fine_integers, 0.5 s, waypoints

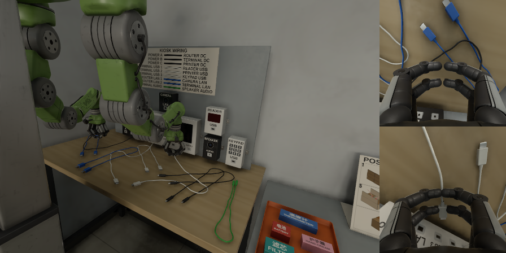R 551 -62 892, 4 4 -100, -68 73 0, 0, tips 18 -8 130, 18 4 129, -18 14 129, -18 -14 130. L 424 396 924, 4 1 -100, -17 99 0, 3, tips 19 9 130, 18 -9 131, -18 -9 131, -18 9 131. Base. Camera -247 -581 1336, 85 46 -28, 49 -87 6
55064,-6204,89193,-11274,28802,297,0,1847,-775,12976,1842,446,12936,-1842,1371,12943,-1842,-1431,12964,42376,39606,92370,-2646,30856,38,261,1859,924,13049,1842,-937,13066,-1842,-914,13053,-1842,906,13058,0,0,0

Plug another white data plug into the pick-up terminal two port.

54545,3094,89741,-875,30968,63,0,1843,1160,11422,1842,-2420,10428,-1842,-1625,10640,-1842,1574,10666,42381,39666,92336,-2645,30858,21,231,1858,919,13056,1842,-989,13108,-1842,-919,13106,-1842,933,13074,0,-1,-1
